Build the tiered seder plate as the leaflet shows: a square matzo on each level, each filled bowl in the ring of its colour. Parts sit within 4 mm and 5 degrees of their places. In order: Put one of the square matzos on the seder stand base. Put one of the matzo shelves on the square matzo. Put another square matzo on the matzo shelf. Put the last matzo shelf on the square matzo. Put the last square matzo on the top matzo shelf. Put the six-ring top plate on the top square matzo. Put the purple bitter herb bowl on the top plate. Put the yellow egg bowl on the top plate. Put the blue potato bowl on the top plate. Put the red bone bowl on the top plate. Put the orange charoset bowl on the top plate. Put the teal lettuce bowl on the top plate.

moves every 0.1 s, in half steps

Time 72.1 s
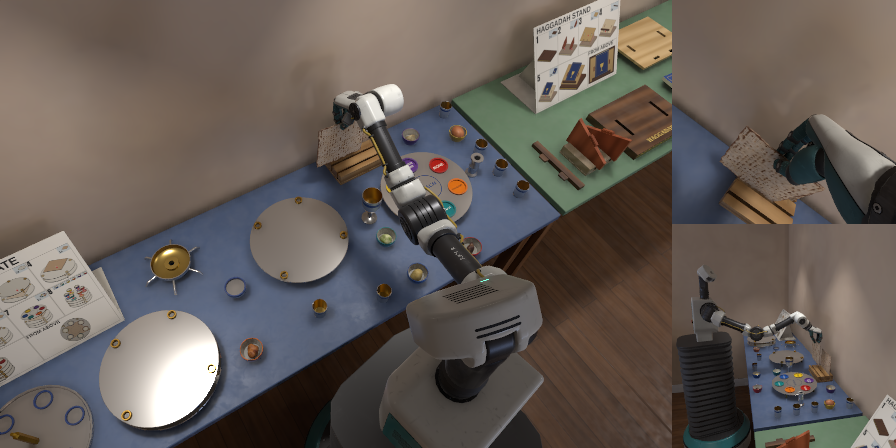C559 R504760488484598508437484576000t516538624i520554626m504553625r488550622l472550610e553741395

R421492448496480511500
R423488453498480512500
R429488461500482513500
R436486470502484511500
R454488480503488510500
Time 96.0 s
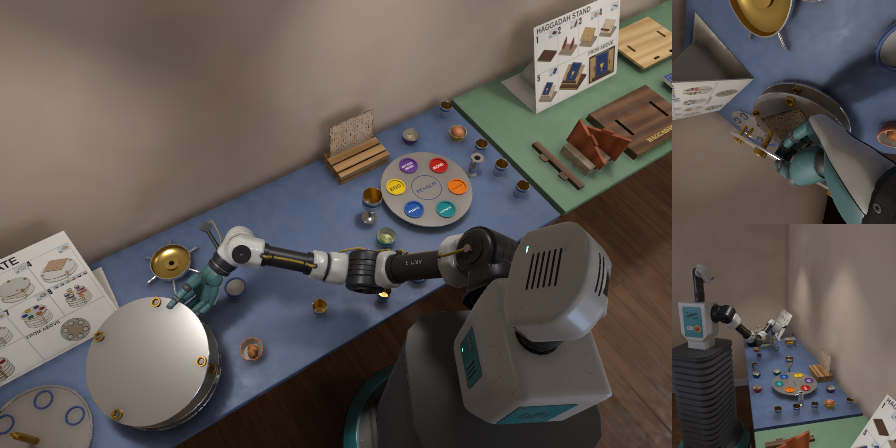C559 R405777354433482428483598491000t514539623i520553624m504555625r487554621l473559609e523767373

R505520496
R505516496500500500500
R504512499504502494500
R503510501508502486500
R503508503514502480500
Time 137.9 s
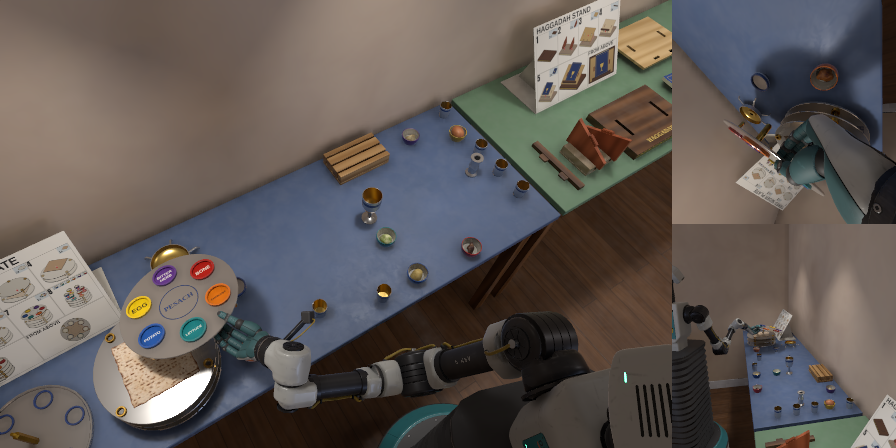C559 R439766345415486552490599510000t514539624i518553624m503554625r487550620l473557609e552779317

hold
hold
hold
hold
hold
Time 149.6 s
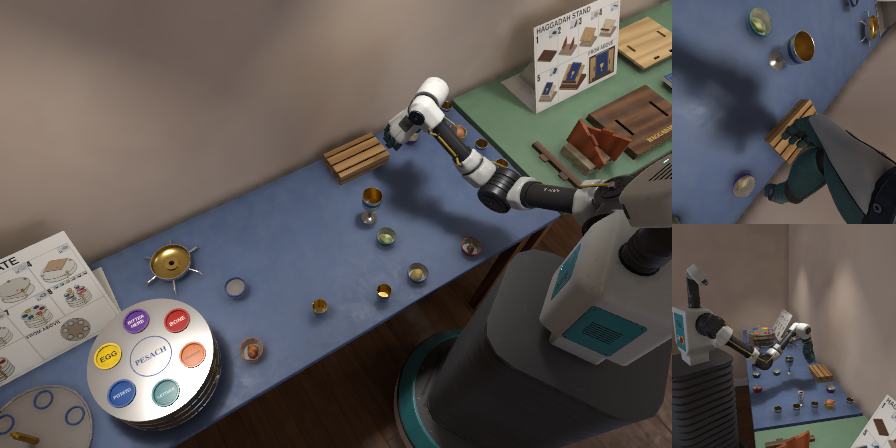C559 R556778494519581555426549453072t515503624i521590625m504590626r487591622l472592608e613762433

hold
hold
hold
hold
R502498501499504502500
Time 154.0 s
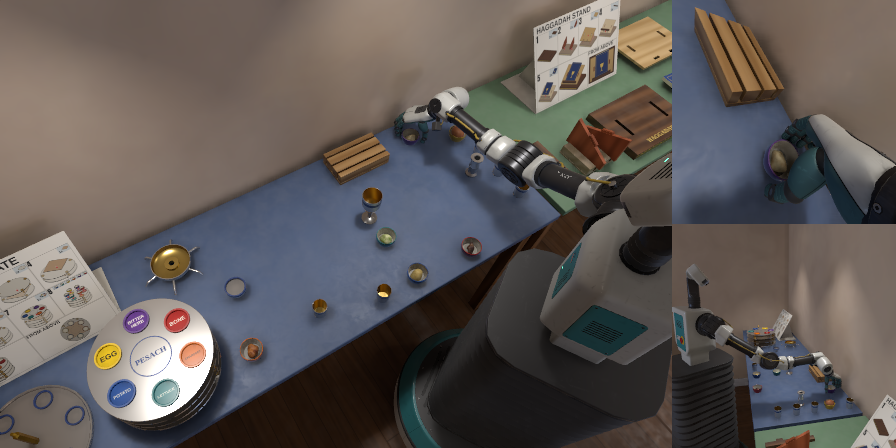C559 R567813526500600500408500539072t515503624i521590625m504590626r487591622l472592608e627753449

hold
Rt500507500i500495500m500495500r500496500l500491502
Rl500490502
Rt500506500i500495500m500495500
Rt500505500i500495500m500495500r500496500l500495500
Rt500505500i500495500m500495500r500496500l500496500
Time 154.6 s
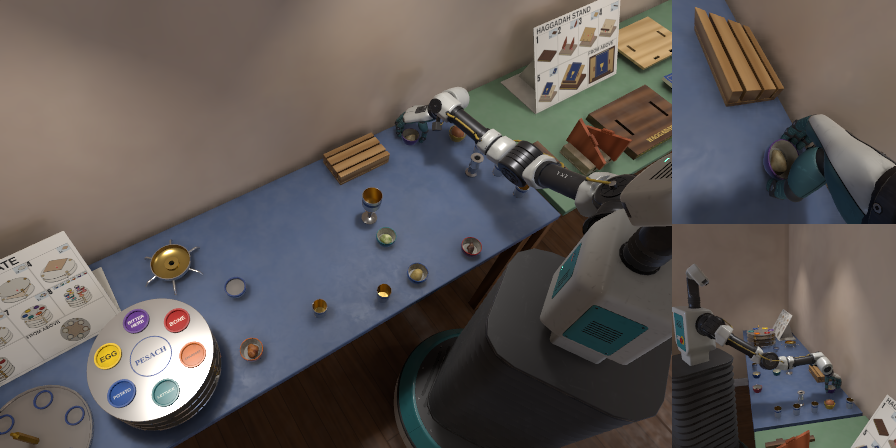C559 R567813526500600500408500539059t515510624i521584625m504584626r487587622l472582610e627753449

Ri500495500m500495500r500496500l500496500
Rt500499500i501500500m500494500r500495500l500496500
Rt501504500i500498500m500499499r500493500l500499500
Rt501512499i500495500m500499499
Rt501520498i500492499m500498499
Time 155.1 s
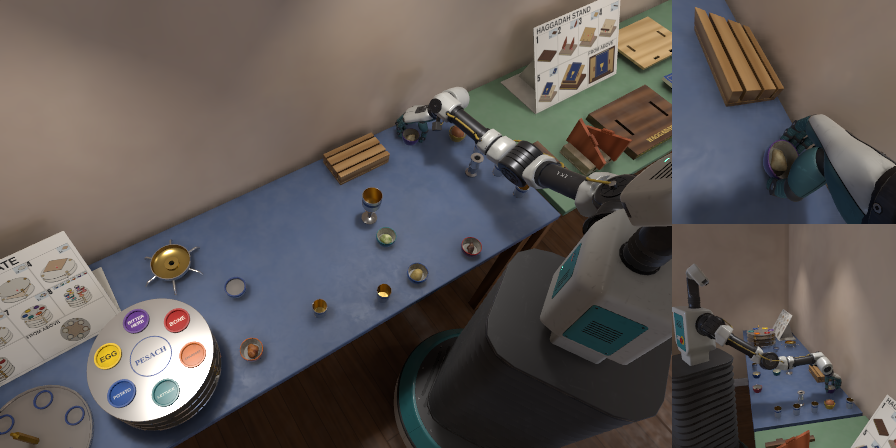C559 R567813526500600500408500539055t515511624i521581625m504581625r487579622l472578609e627753449

Ri500491499m500495499
Ri500489499m501493499r500498500l500499500
Rm501492499
hold
Rt501517498i499489499m500493499
hold
R501492496
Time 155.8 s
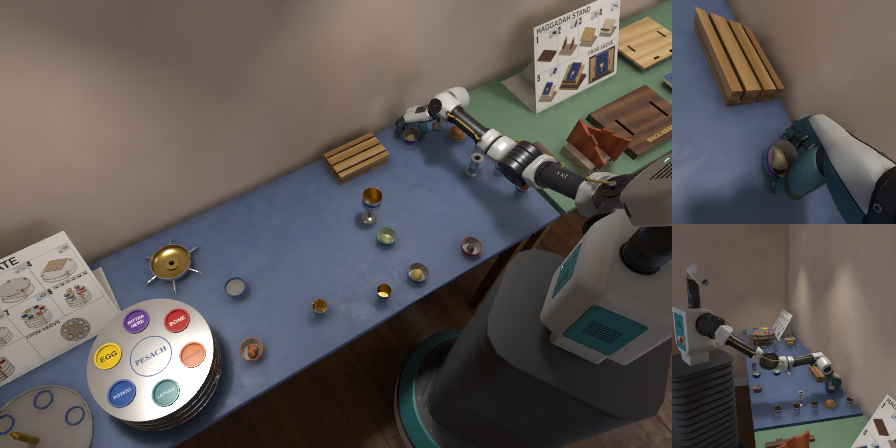C559 R567813526500600500408500539052t515514624i522581625m504582625r487575622l473577609e627753449

R501486496
R501474496
R501458496
R499442492498498499500
R497426488497496498500
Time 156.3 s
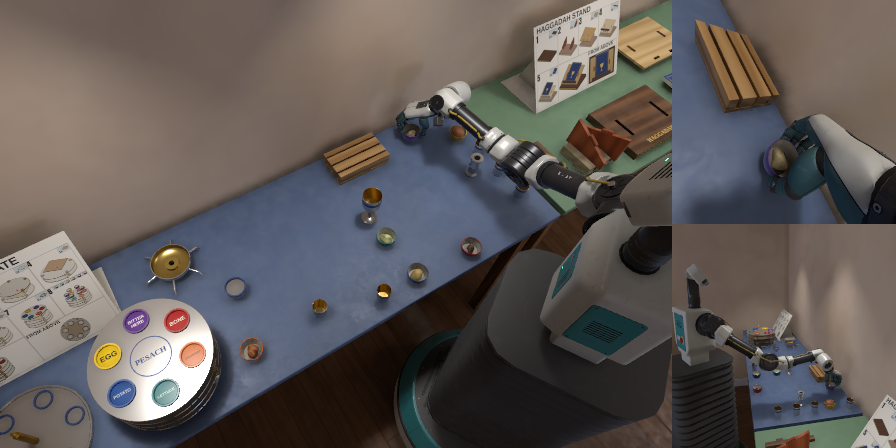C559 R566806526500600500408500539052t515514624i521581625m504582625r487575622l473577609e629754449

R494416482497494495500
R493410477497492495500
R491410473497492495500
R492412468498492496500
R492420468497494498500
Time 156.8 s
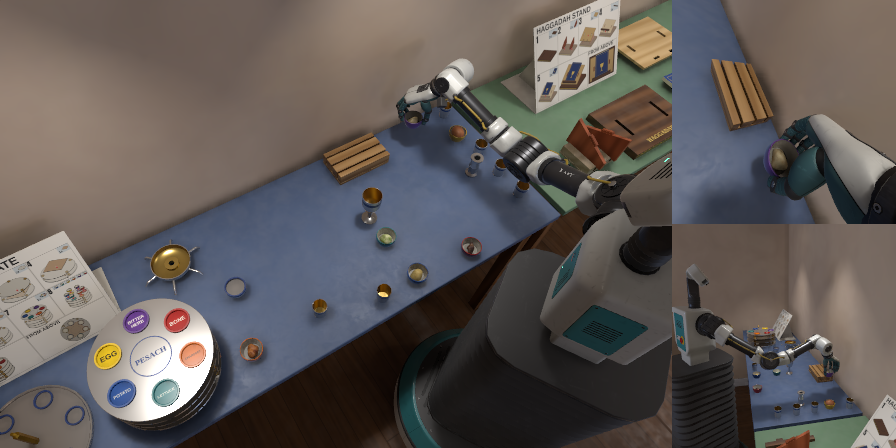C559 R564785521505600498406505533052t515514624i521581625m504582625r487575622l473577609e630751451

R495430471497494498500
R497444478
R498460483498496499500
R500476487
hold
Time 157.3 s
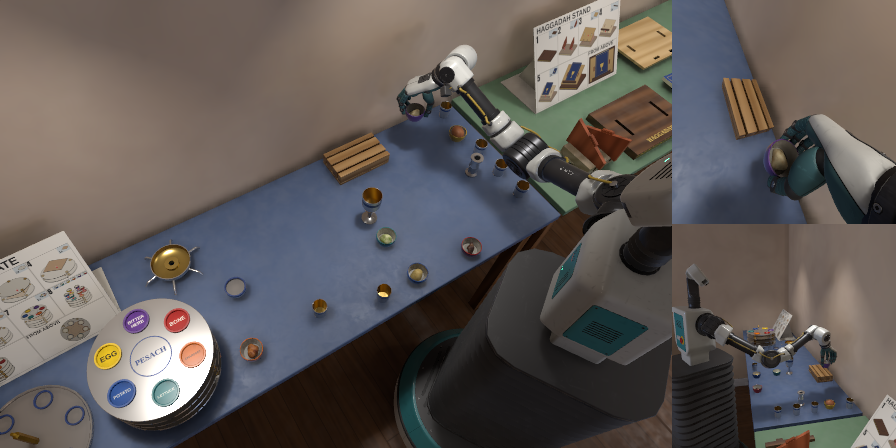C559 R563774516506600496405507529052t515514624i521581625m504582625r487575622l473577609e629749452

hold
hold
hold
hold
B504504506
B510511516
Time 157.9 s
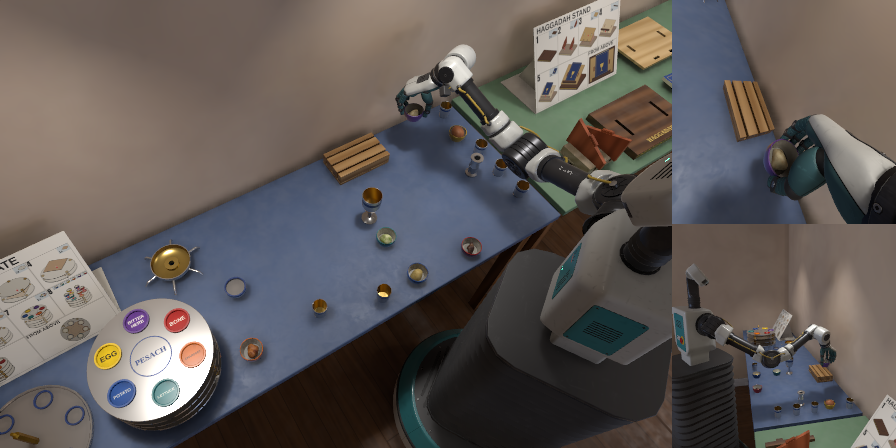C559 R561773514506600496404507528052t515514624i521581625m504582625r487575622l473577609e628749452

R495496496501500498500 B516520528
B522528539
B527535548
B532541557
B536546564
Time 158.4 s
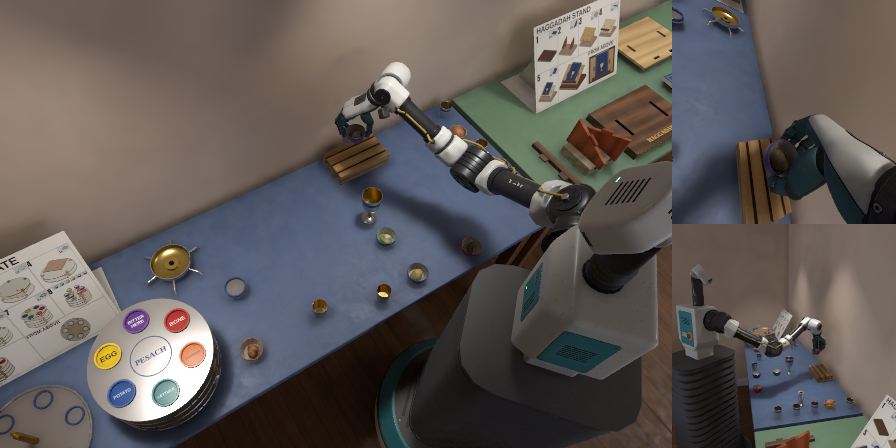C559 R510773488507600497401507511052t515514624i521581625m504581625r487575622l473577609e592750440

B538550569
R503496497 B539553573
B539553573
B540554573
B538551570
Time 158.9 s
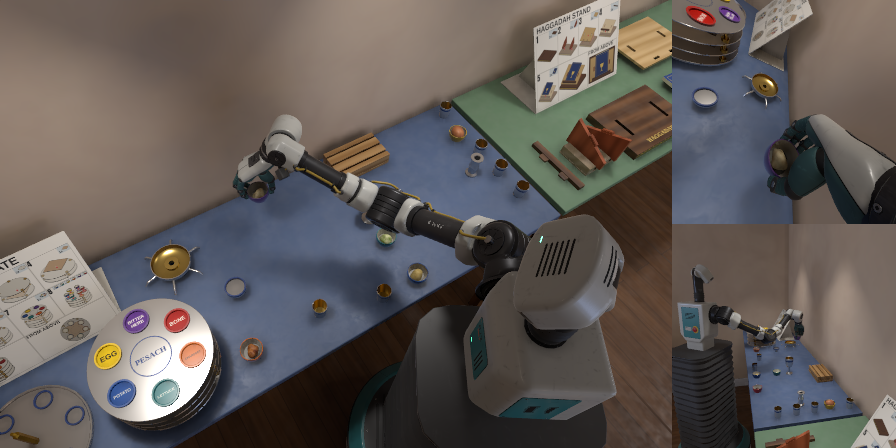C559 R444773430508600500402507483052t515514624i521581625m504582625r487575622l473577609e537750408

B536548567
B532542560
B528537551
B524530542
B518522532
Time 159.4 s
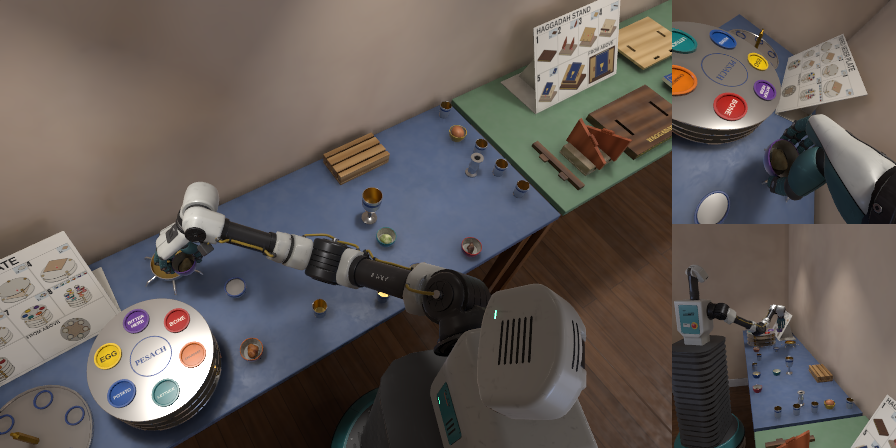C559 R407773378508600501407508464052t515514624i521581625m504582625r487575622l473577609e500749372

B512514521
B506507509
hold
hold
hold
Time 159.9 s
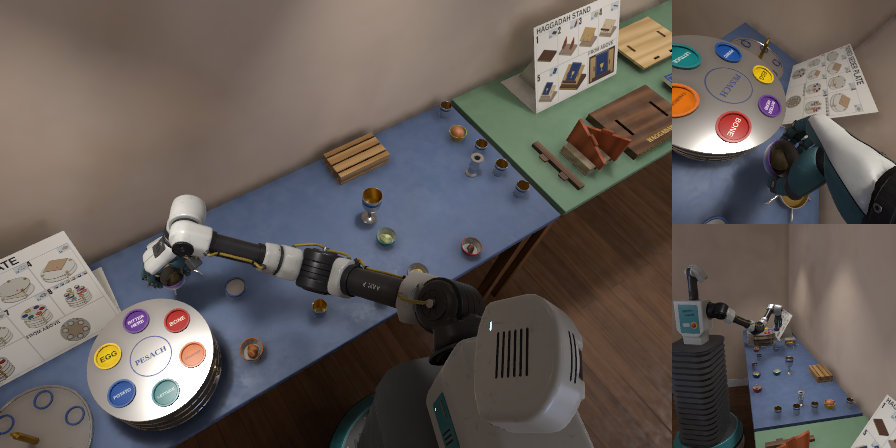C559 R404773372507600501408507462052t515514624i521581625m504582625r487575622l473577609e494749365

hold
hold
hold
hold
hold
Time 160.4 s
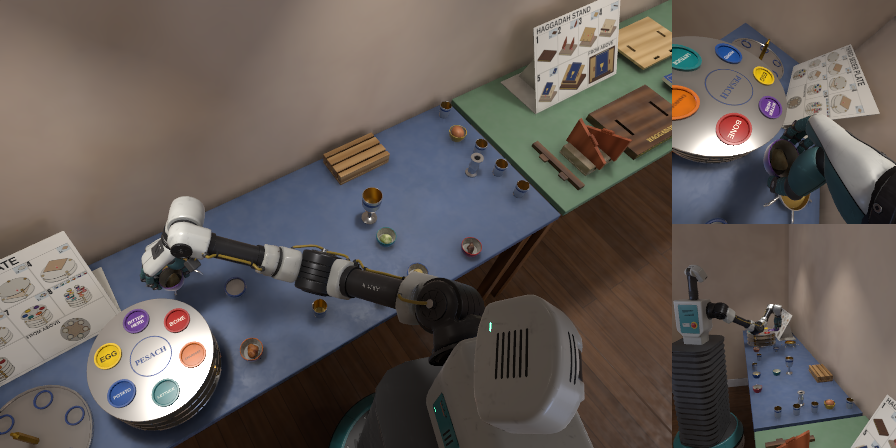C559 R403773371507600501408507461052t515514624i521581625m504582625r487575622l473577609e494749364

hold
hold
R496492493
R491490488500500502500
R481488477501498504500
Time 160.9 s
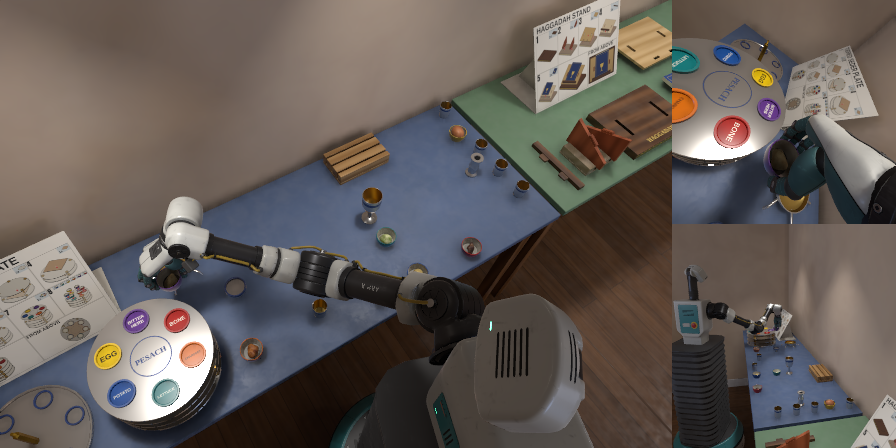C559 R402772370507600501408507462052t515514624i521581625m504582625r487575622l473577609e493749363

R472488465499498504500
R462490453499498504500
R458492445499498504500
R455494440499498506500
R457492440499498506500
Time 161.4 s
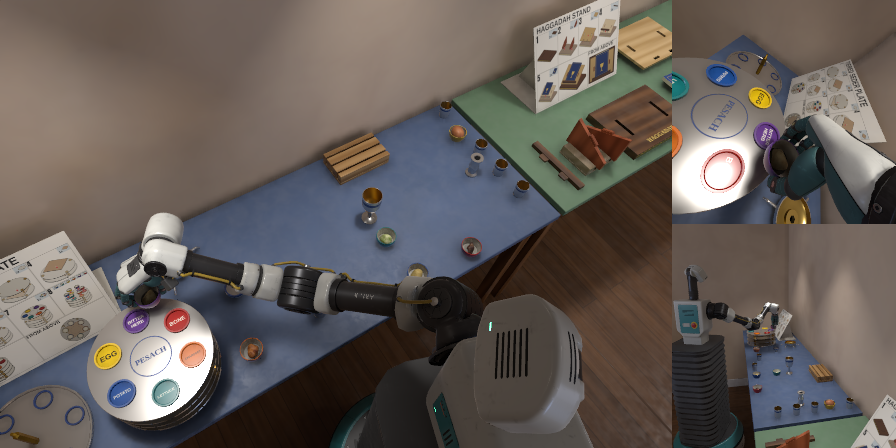C559 R390771357503600500409503460052t515514624i521581625m504582625r487575622l473577609e485745351

R462492445501498506500
R470492453501498504500
R480494465501498504500
R489492478
R496494491
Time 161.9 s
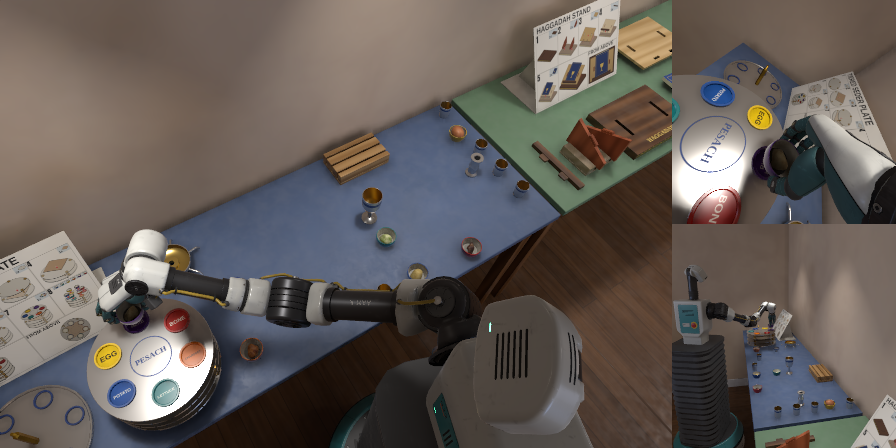C559 R384771348500600501409501458052t515514624i521581625m504582625r487575622l473577609e480740342

hold
hold
R504496497
hold
R504500497
R504504497498500500500
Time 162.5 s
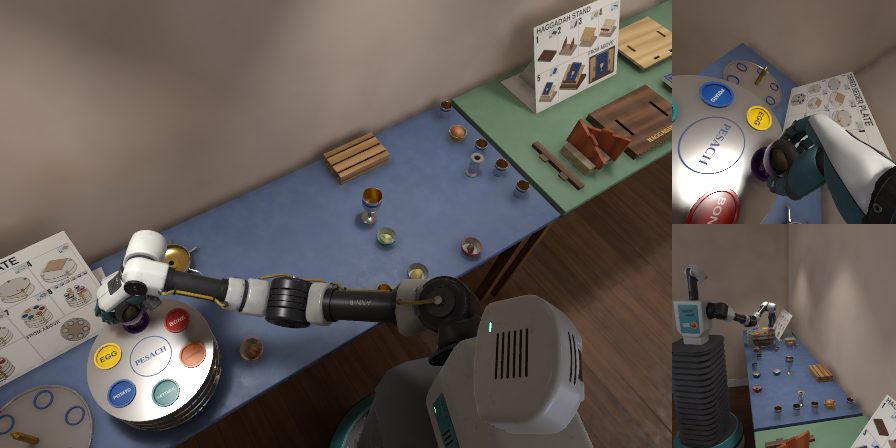C559 R383771348500600501409500458052t515514624i521581625m504581625r487575622l473577609e480740342

R505514495
R505524495
R505530495
R503528495
R504520497
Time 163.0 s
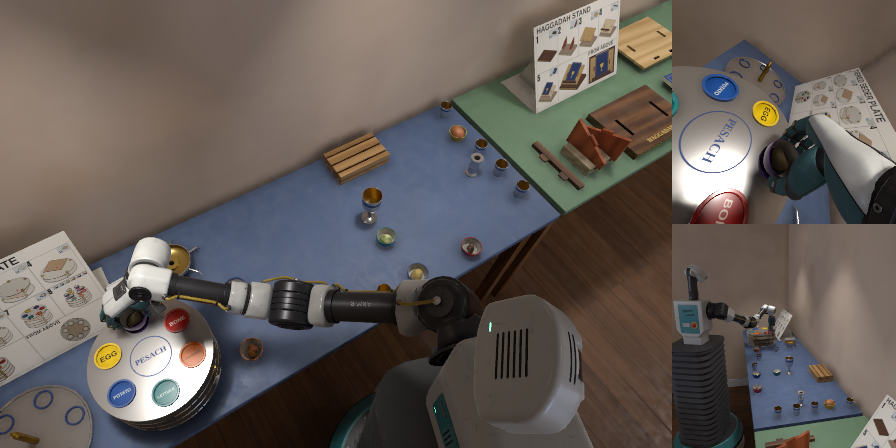C559 R383778347500600500409500458052t515514624i521581625m504581625r487575622l473577609e481743342

R504510497
R504504497t500509499i500495500m500497500
Rt500499500i500499500m500499500
Rt500498500i500502500m500502500r500502500l500502500
Rt501496500i500504500m500504500r500505500l500505500
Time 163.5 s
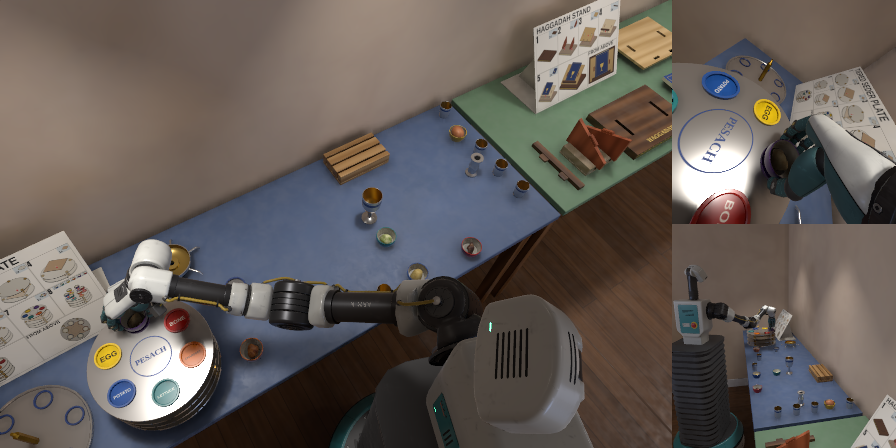C559 R383780347500600500409500458056t514512624i521583625m504583626r487576622l473578610e481743342

Rt501492500i500507500m500507500r500513500l500511500
Rt501494500i500505500m500505500l500510500
Ri500502500m500501500r500507499
hold
hold
Rt500501500
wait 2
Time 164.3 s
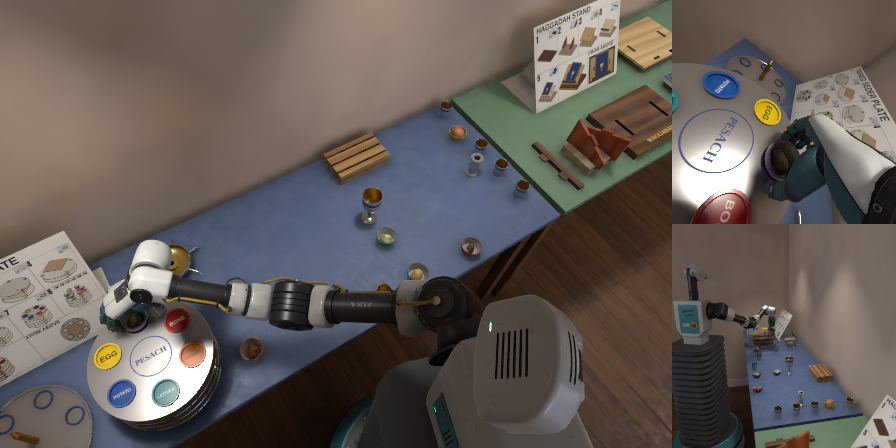C559 R383780347500600500409500458066t515506624i522588626m504587626r487588621l473588610e481743342

R504486499
R504474499
R506456499
R511444496t500497500i499502500m500503500r500503500l500505498
R525438491498498502500
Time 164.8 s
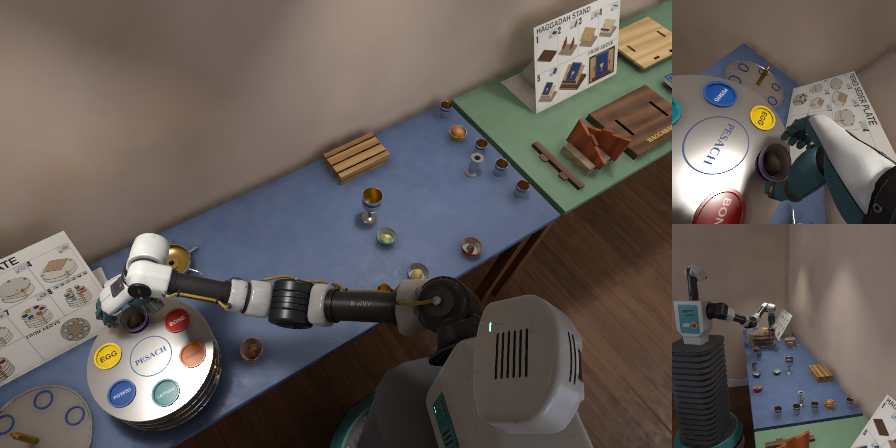C559 R385771346500600500409499458068t515505624i521589626m504589626r487589621l473589609e481742342

R538442486498496500500i500502500
R548460486500494500500
R550474487500494500500l499503499
R543490489498494498500
R531496493
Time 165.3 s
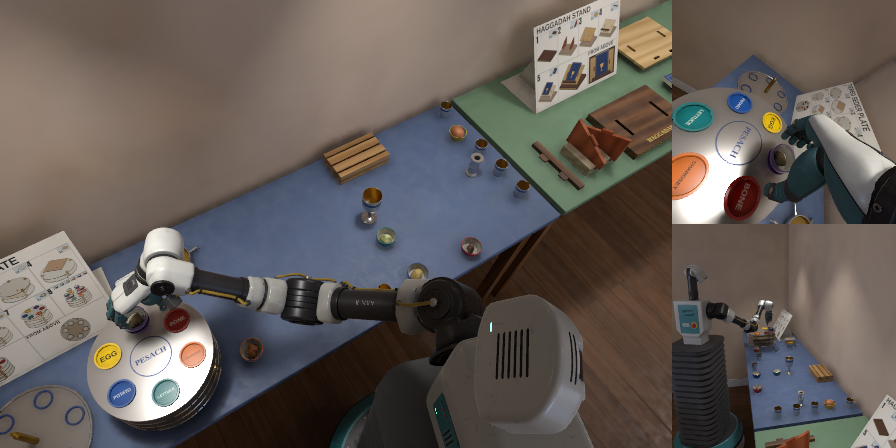C559 R395764344499600499411498454071t515504624i521590626m504590626r487591621l473590609e487750347

R518498496500498498500
hold
hold
hold
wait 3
R500496500
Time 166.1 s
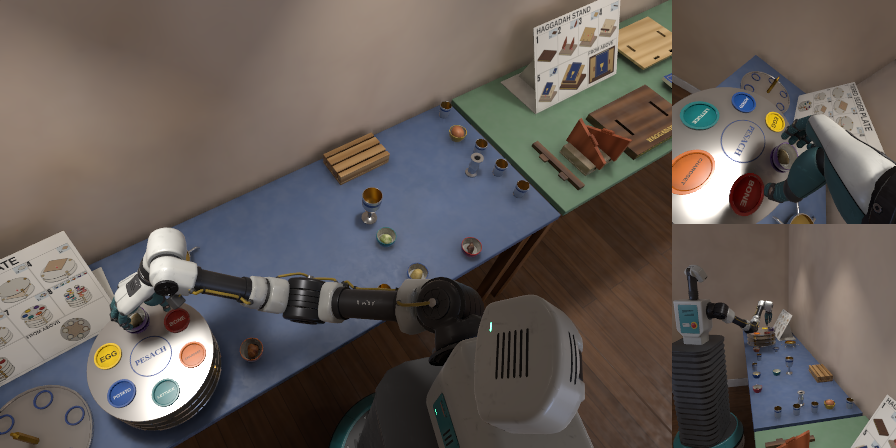C559 R396764344500600499411499453071t515504624i521590626m504590626r487591621l473590609e488751348

hold
hold
hold
B499499498
B498496493
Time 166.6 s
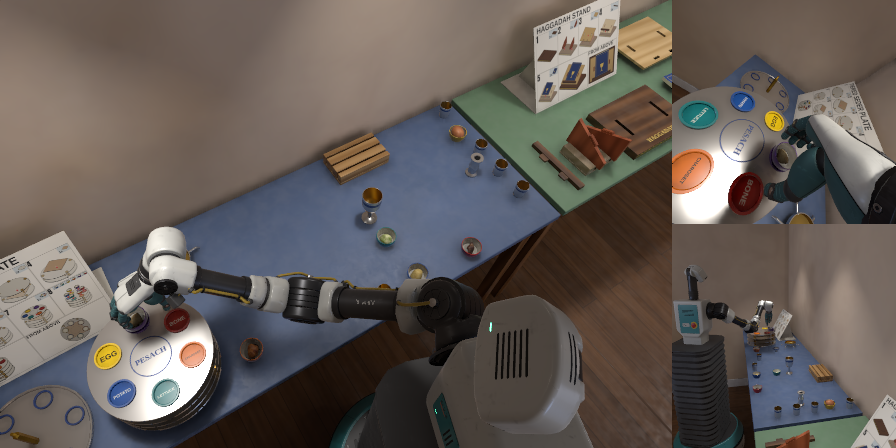C559 R396764345500600499411499454071t515504624i521590626m504590626r487591621l473590609e488751348

B495492485
B492487476
B490482467
B487478460
B485475453
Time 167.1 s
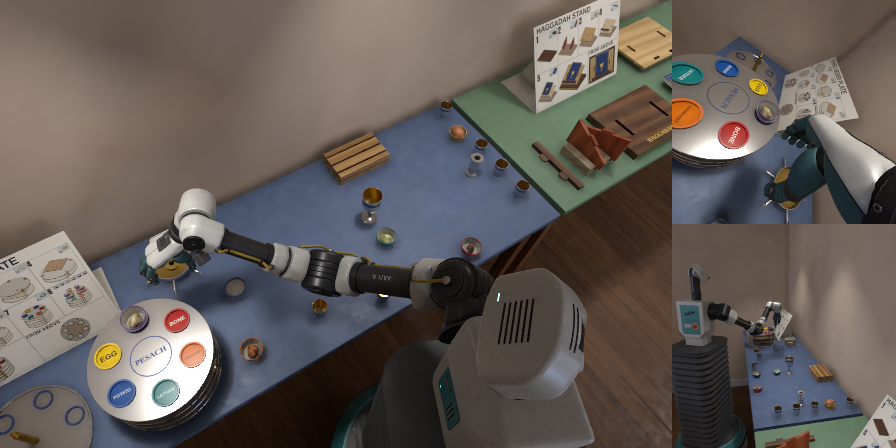C559 R408765375500600499406499465071t515504624i521590626m504590626r487591621l473590609e498751365

B482472447
B480469442
B479467437
B477464432
B476463430
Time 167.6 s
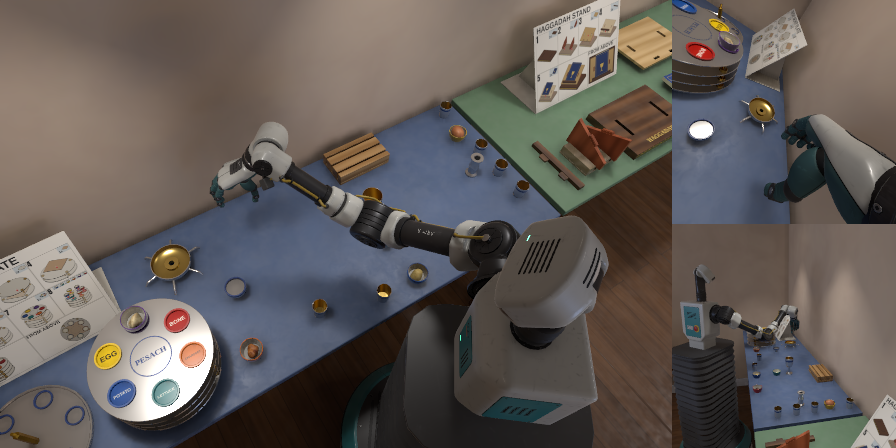C559 R443764429499600499401499488071t515504624i521590626m504590626r487591621l473590609e526751398

R502496496 B475461426
B474461424
B474461426
B474461425
B475461426
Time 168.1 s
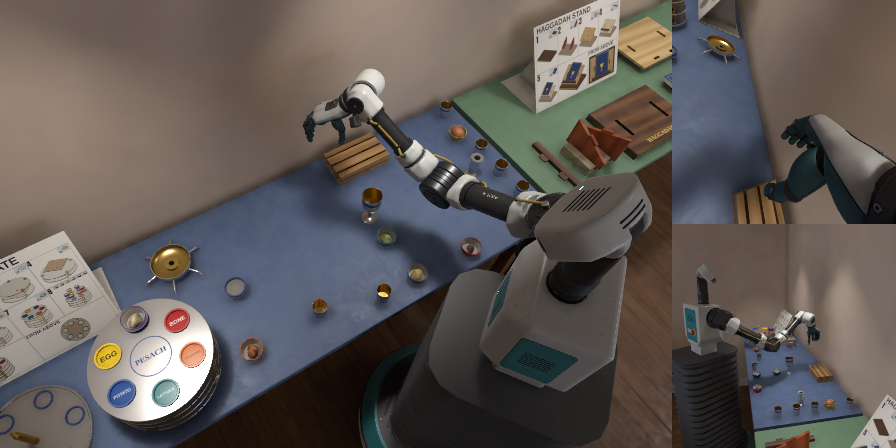C559 R501764483499600499401499517071t515504624i521590626m504590626r487591621l473590609e572751428

B476463428
B477465432
B478466436
B480468441
B482472446
